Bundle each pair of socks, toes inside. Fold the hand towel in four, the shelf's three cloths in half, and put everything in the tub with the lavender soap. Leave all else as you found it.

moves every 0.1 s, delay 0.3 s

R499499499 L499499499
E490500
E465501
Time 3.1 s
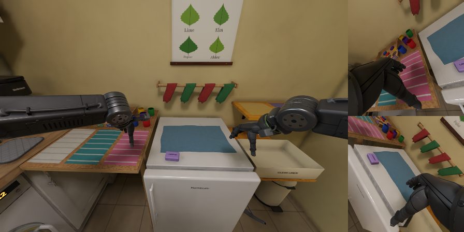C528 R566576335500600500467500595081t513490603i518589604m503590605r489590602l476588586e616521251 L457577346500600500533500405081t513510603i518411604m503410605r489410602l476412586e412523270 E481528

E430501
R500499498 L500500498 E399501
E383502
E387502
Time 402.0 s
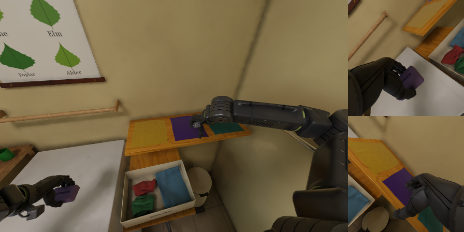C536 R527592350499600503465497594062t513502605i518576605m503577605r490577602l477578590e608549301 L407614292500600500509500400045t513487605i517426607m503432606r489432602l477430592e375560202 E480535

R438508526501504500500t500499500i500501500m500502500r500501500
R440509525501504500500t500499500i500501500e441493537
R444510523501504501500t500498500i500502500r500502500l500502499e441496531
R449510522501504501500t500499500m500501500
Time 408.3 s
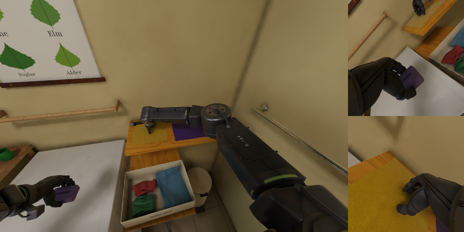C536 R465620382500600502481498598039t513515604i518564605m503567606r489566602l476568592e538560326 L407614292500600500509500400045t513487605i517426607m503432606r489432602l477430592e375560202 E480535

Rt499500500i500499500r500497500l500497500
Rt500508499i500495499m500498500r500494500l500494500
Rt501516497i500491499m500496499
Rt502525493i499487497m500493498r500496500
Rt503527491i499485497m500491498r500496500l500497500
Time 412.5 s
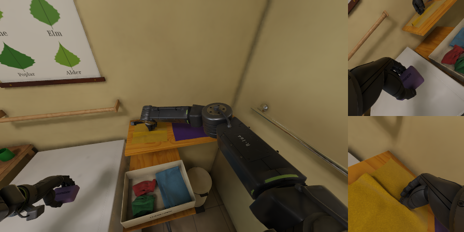C536 R466618382500600502481498598003t513531604i518546605m503548605r489546602l476547592e539559326 L407614292500600500509500400045t513487605i517426607m503432606r490432602l477430592e375560202 E480535

R501495498
R501496498502500500500t500495500i500506500m500505500r500505500l500506500
R502496497t500496500m500504500r500504500l500505500
R502496497502500500500t500495500i500504500m500504500r500505500l500505500
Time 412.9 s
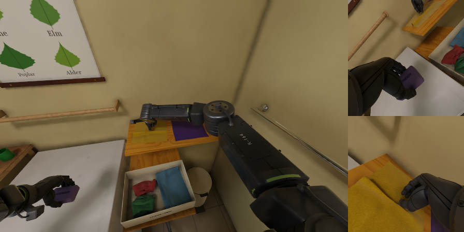C536 R466615382499600504481496598013t513527604i518551605m503552605r489552602l477553591e539557326 L407614292500600500509500400045t513487605i517426607m503432606r490432602l477430592e375560202 E480535

R502497497502500501500t500495500i500504500m500505500r500505500l500505500 Lt500484497r500502499
R502497497t500495500i500504500m500505500r500505500l500504500
R501498497502500501500t500495500i500505500m500505500r500505500l500505500
R501499497t500496500i500504500m500504500
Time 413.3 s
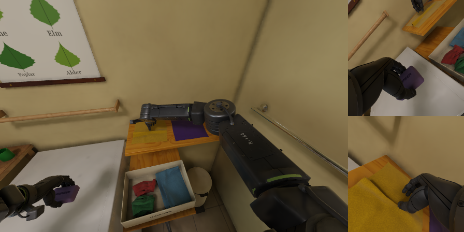C536 R466614382499600506481494598023t513522604i518557605m504557605r489558602l477560591e540556326 L408614292500600500509500400045t513487605i517426607m503432606r490432602l477430592e375560202 E480535

R501500497t500495500i500505500m500505500r500505500l500505500
R502502497t500496500i500504500
R502503497t500494500i500505500m500505500r500505500l501503500
R502504497i500504500l500503500
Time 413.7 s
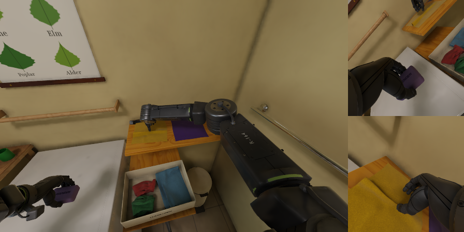C536 R466614381498600509481491598035t512516604i518563605m504563605r489564602l477565592e541556327 L407614292500600500509500400045t513487605i517426607m503432606r490432602l477430592e375560202 E480535

R502505497t500495500i500505500m500505500r500505500l500505500
R501506497m500503500
R501507497
R501508498
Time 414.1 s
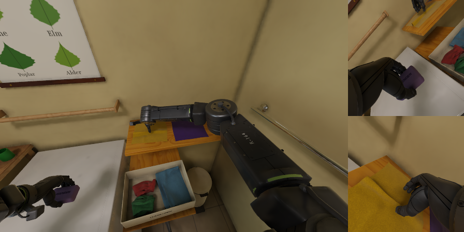C536 R466615380498600509481491598047t512510604i518569605m503569605r489569602l477570592e541556327 L407614292500600500509500400045t513487605i517426607m503432606r490432602l477430592e375560202 E480535

R502509498
R502507499
hold
hold
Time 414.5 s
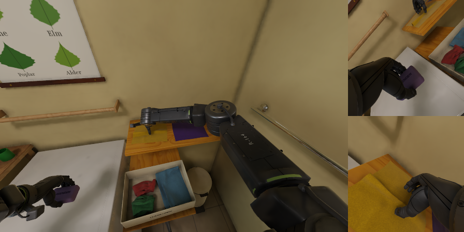C536 R466617380498600509481491598052t512507604i518571605m503571605r489572602l477574592e541557327 L407614292500600500509500400045t513487605i517426607m503432606r490432602l477430592e375560202 E480535

R501500499
hold
hold
Rt501497500i500503500m500503500r500502500l501501500
Rt501496500
